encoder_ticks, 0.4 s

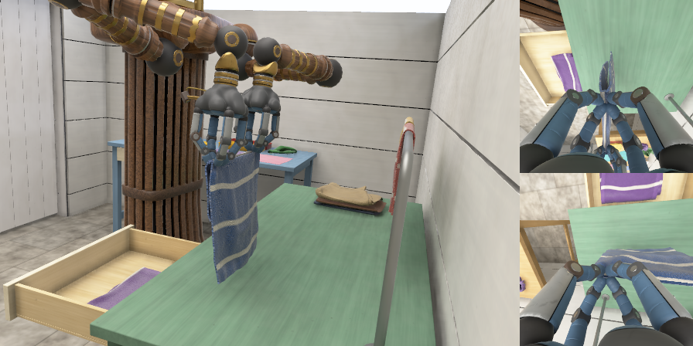R joints 86 108 -98 122 93 -79 -16, 519 -530 1148, 2 -17 -99, 63 77 -12, 11, tips 0 -16 178, 13 -3 177, -2 15 177, -15 2 178. L joints -5 88 -85 97 86 -86 -27, 495 -303 1149, 2 -18 -98, 63 77 -13, 6, tips 0 16 176, 15 -4 176, 0 -10 173, -10 1 173. Torso joints 422. Base. Camera 1087 -1345 1343, -47 86 -22, 87 49 7
3028,3281,938,3439,3105,1153,1866,11,0,-16,178,13,-3,177,-2,15,177,-15,2,178,1992,3055,1085,3147,3023,1074,1736,6,0,16,176,15,-4,176,0,-10,173,-10,1,173,422,0,0,2048

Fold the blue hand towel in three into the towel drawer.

3028,3281,937,3439,3103,1154,1866,0,0,-8,173,3,0,171,1,3,171,-3,0,170,1992,3055,1084,3147,3023,1072,1737,0,0,11,173,6,0,171,0,-7,171,-7,0,172,422,-15,11,1920
